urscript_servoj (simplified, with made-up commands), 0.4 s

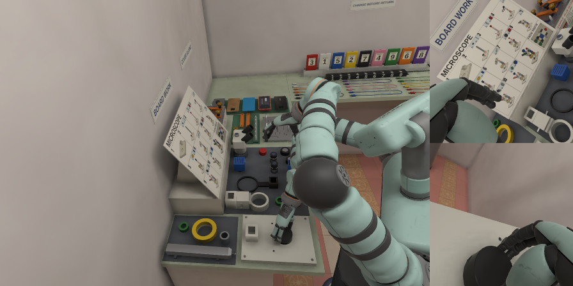R joints 98 42 -79 123 81 -62 57, 393 62 844, -3 0 -100, 34 94 -1, 49, tips 12 9 104, 18 71 106, 3 70 105. L joints 155 41 -88 95 137 -103 118, 442 -54 1152, 0 0 -100, -100 0 0, 81, tips 13 10 103, 18 -89 104, 3 -90 105. Torso joints 144. Base. Camera 275 596 1681, 42 -66 -62, -88 -45 -12
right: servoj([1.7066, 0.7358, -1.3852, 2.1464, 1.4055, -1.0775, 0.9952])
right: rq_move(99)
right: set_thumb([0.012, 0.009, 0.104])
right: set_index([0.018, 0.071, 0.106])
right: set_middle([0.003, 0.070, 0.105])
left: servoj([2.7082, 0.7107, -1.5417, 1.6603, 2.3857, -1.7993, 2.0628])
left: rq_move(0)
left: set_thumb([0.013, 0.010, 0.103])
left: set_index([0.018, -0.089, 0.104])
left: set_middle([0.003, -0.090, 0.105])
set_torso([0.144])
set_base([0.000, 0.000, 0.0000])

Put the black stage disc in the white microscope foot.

right: servoj([1.6861, 0.7318, -1.3930, 2.1436, 1.3795, -1.0723, 0.9936])
right: rq_move(147)
right: set_thumb([0.015, 0.034, 0.100])
right: set_index([0.017, 0.054, 0.103])
right: set_middle([0.003, 0.061, 0.104])
set_base([0.000, 0.000, -0.0005])
